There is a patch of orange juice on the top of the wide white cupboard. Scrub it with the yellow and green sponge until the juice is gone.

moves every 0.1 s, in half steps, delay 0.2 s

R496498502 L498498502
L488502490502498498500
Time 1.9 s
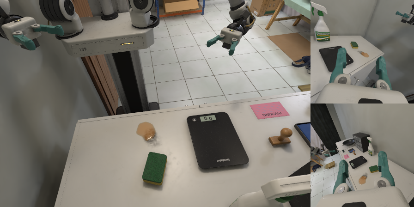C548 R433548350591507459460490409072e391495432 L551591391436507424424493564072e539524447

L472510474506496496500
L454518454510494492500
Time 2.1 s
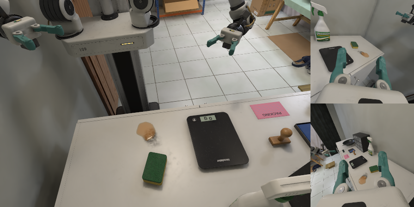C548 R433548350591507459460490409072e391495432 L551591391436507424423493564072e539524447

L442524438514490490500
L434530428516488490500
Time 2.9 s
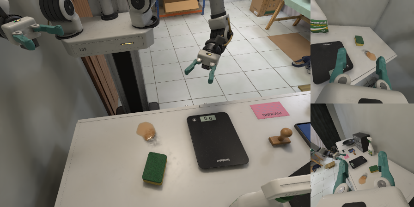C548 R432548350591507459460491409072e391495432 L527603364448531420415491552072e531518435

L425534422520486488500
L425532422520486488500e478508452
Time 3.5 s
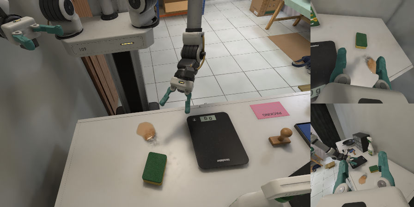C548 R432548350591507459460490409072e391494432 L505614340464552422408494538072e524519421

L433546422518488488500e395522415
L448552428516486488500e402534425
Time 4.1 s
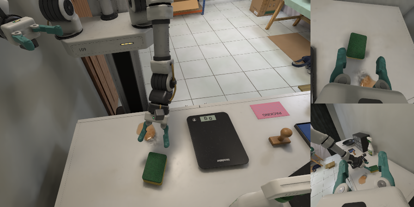C548 R432548349591507459460491409072e391494432 L488630318480569431404499527072e499527397

L500514492500498498500e480516488
Le488508494
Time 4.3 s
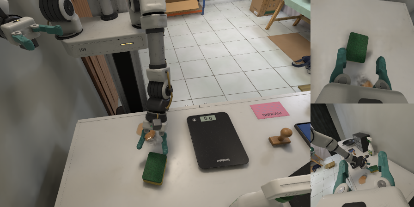C548 R432548349591507459460491409072e391495432 L487634315482571432403499525072e494531394

hold
hold
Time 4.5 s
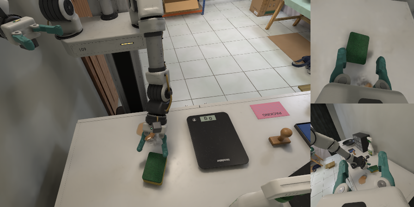C548 R432548350591507459460491409072e391494432 L487635314482571432403500525072e492533392

hold
hold
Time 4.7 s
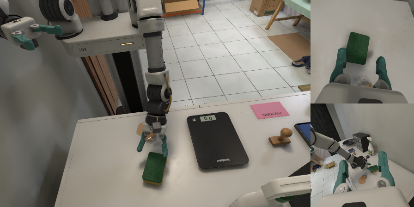C548 R432548350591507459460491409072e391495432 L487635314483571432403500525072e491533392

hold
hold
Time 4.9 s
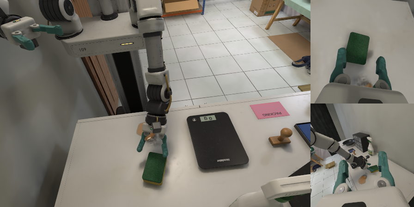C548 R432548350591507459460491409072e391495432 L487635314483571431403500525072e491533392

L500496504
hold
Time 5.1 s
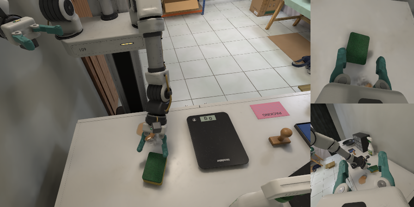C548 R432548350591507459460491409072e391495432 L487635314483571431403500525072e491533392

hold
hold
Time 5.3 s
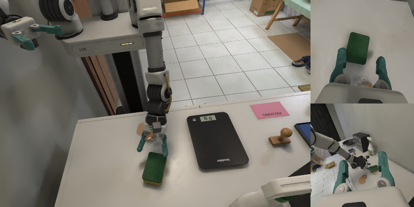C548 R432548350591507459460491409072e391495432 L487635314483571431403500524072e491533392

L510504490e502514494
L518512478e502526488
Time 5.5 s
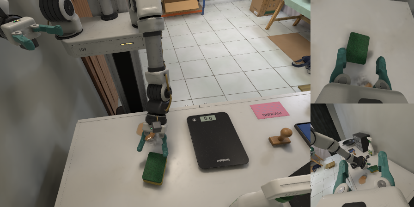C548 R432548350591507459460491409072e391495432 L487635314483571431403500524072e491532392

L512524472
L502534472498498502500
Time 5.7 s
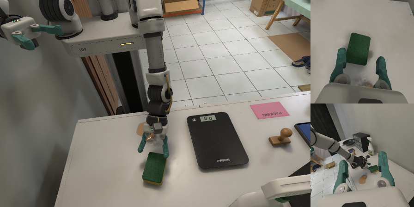C548 R432548350591507459460491409072e391495432 L488636313483571431403500524072e491533392

L496538476
L494534480
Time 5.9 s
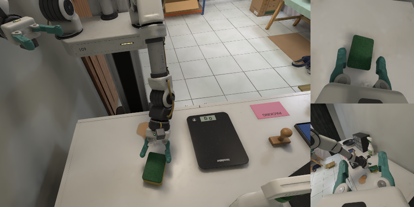C548 R432548350591507459460491409072e391494432 L489639310483571432403500525072e492537391

L494526484
L496518488500500500461
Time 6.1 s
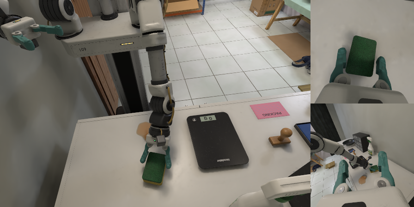C548 R432548349591507459460491409072e391494432 L489643307483570431403499524072e492542389

L498510494
hold
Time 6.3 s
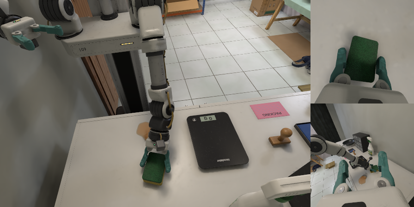C548 R432548350591507459460491409072e391494432 L488646305483570431403499524072e491546388

hold
hold
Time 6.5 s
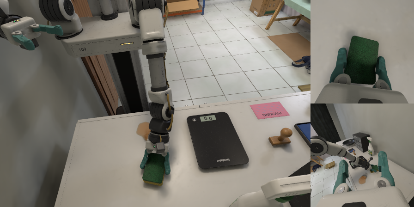C548 R432548350591507459460491409072e391494432 L488647304483570431403499524063e492547387

L500502502500500500493
hold
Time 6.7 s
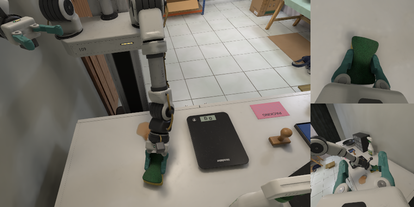C548 R432548350591507459460491409072e391494432 L488646304483570431403499524037e492547387

L500500504500500500490
L500500504
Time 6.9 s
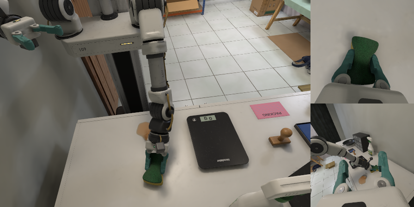C548 R432548350591507459460491409072e391494432 L488647304483570431403499524033e492547387

L500502502500500500506
L500502502
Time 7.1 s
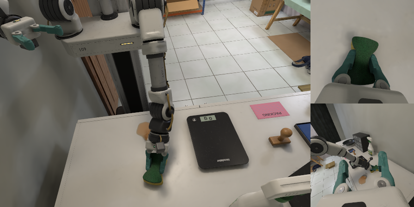C548 R432548350591507459460491409072e391494432 L488646304482570431403499524028e492547387

hold
hold
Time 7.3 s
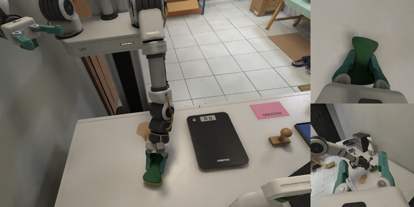C548 R432548350591507459460491409072e391494432 L488646304482570431403499524027e492547387

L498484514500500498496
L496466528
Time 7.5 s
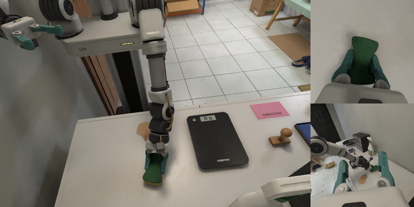C548 R432548350591507459460491409072e391494432 L488646304482570431403499524036e492547387

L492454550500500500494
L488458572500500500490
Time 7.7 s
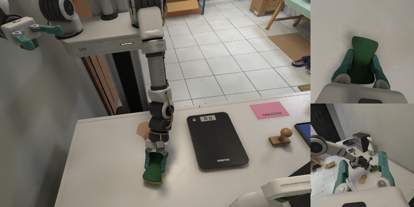C548 R432548349591507459460491409072e391494432 L488645306483570431403500524036e491546388

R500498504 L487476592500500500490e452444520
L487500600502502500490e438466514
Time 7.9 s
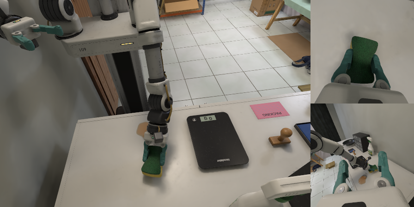C548 R432548349591507459460491409072e391494432 L488640311483570431403500524041e489540389

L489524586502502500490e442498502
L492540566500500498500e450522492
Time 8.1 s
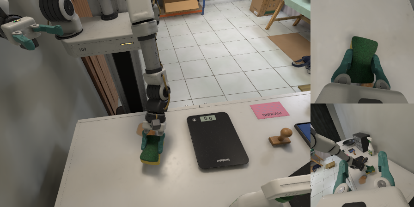C548 R432548350591507459460491409072e391495432 L486638321483570431403500524041e485533391

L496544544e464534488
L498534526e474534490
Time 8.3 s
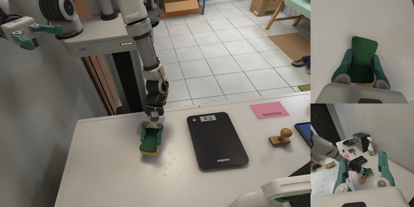C548 R432548350591507459460491409072e391495432 L485641329483571432403500525041e478532392

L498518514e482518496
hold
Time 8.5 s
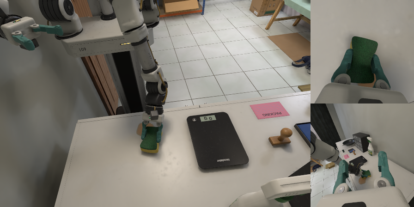C548 R432548349591507459460491409072e391494432 L485646333483571431403501524041e474536391

L500504506
hold
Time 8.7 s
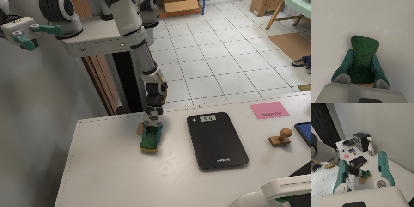C548 R432548349591507459460491409072e391495432 L484647333483570431403501524034e473538390

hold
L506502526502500500509
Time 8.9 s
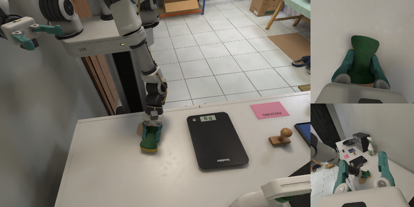C548 R432548350591507459460491409072e391495432 L484647333483570431403501524034e472538390

L512502550e486500502
L518502576e478502504
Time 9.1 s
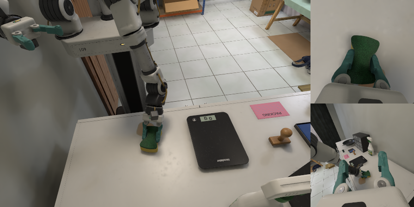C548 R432548349591507459460491409072e391495432 L484647334483570431403501524034e472538390

L521502586e476510502
L512502570500500500505e474510502
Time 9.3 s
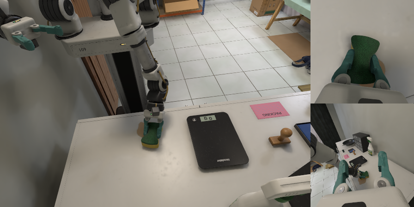C548 R432548349591507459460491409072e391495432 L486647339483571431403501524035e471537391

L498502538e474510502
L472504492
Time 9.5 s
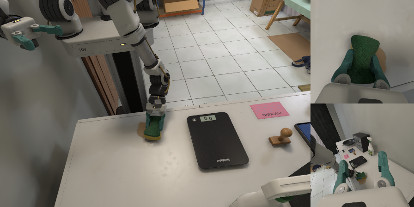C548 R432548350591507459460491409072e391495432 L488647348483570431403501524036e469537391

L450502456
L438502434502500500490
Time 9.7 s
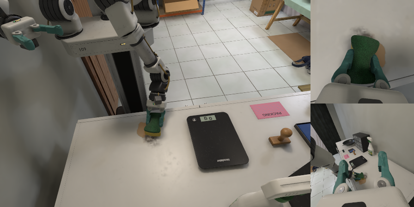C548 R432548350591507459460491409072e391494432 L487647350483570431403501524035e466538391

L436500434502500500490
L444500468500500500505
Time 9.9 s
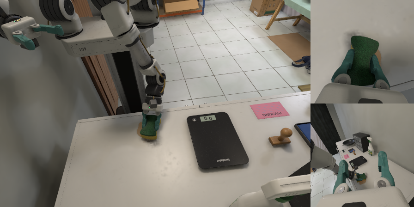C548 R432548350591507459460490409072e391494432 L482647345483571431403501524030e463538392

L456500510
L468502556e460498518
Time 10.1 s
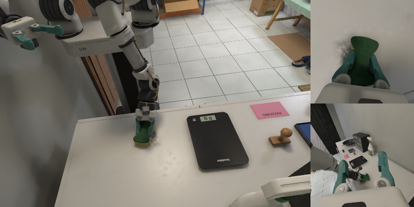C548 R432548350591507459460491409072e391494432 L476647338483571432403501524028e461538393

L477502588e450500524
L477502592e454502524
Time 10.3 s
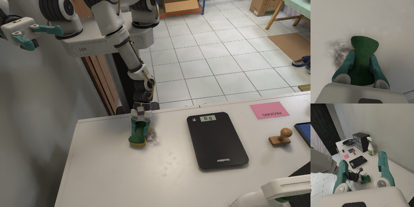C548 R432548349591507459460491409072e391494432 L472647340484571431403501524028e458538394

L476502574500500500496e454504524
L478502524e464510518
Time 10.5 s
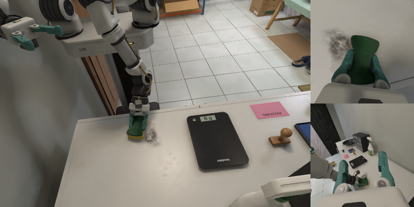C548 R432548349591507459460491409072e391495432 L470647350484571431403501524036e453538396

L482502474e482508508
L478502434e500506498
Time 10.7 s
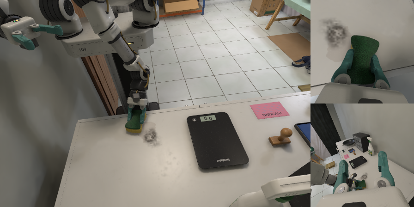C548 R432548350591507459460491409072e391495432 L468647356484570431403501524036e449538399

L477502418e510508490
L488502432e510506490
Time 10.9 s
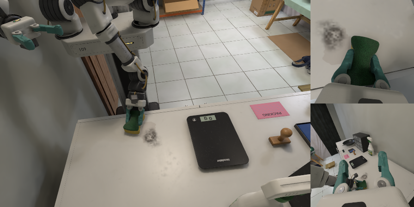C548 R432548350591507459460490409072e391495432 L466647352483570431403501524035e446538400

L502500464e512506490
L524500512e508502494
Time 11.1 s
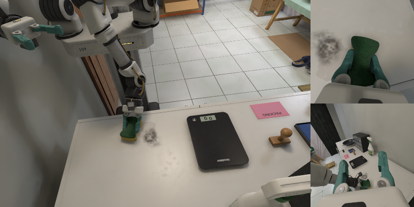C548 R432548350591507459460491409072e391495432 L464647343483570431403501524034e447539399

L544500550
L556502572
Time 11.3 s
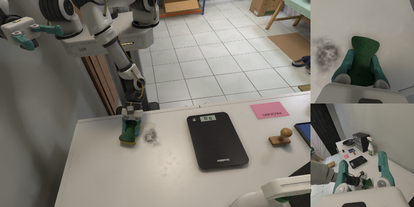C548 R432548349591507459460491409072e391495432 L464647341483570431403501524034e448539398

L558502570
L550502538
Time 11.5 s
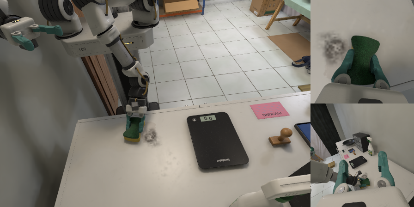C548 R432548349591507459460491409072e391494432 L469647347483570431403501524034e449539398

L538504496
L526504448502500500500
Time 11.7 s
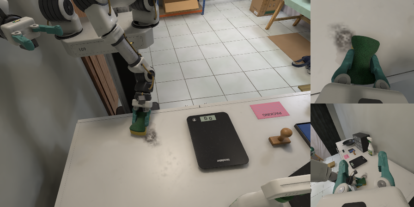C548 R432548350591507459460491409072e391494432 L474647353483570431403501524034e450540397

L517502418
L515500414
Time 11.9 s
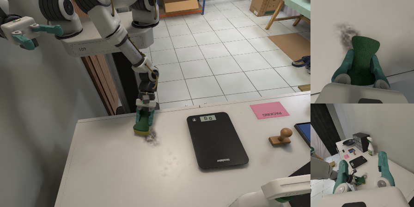C548 R432548350591507459460490409072e391494432 L477647351483570431403501524034e451541396

L518498428
L516482448
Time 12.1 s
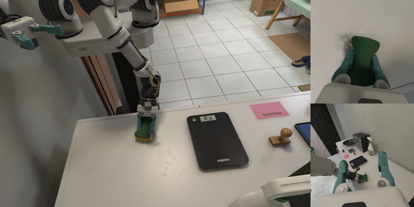C548 R432548350591507459460491409072e391494432 L479647342483571431403500524034e454541395

L512466462
L512454458500500500496
